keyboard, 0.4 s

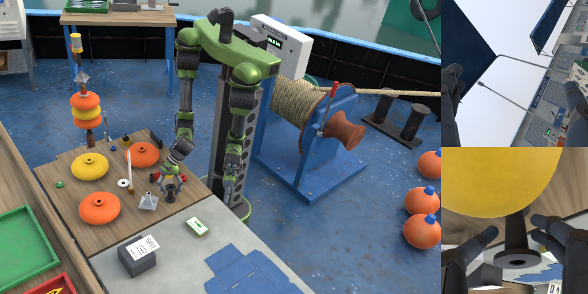R -110 1327 1278, 7 91 -42, 99 0 17, 41, tips 0 -30 145, 12 29 146, -12 29 146. L 141 1079 1108, -11 -58 -80, -8 81 -58, 126, tips 0 75 145, 12 -74 147, -12 -74 147. Base. Camera 2178, 6 63 78, 100 -10 0

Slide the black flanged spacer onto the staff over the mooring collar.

R> f1 x8 thumb 0 4 0 index 0 -5 0 middle 0 -5 0
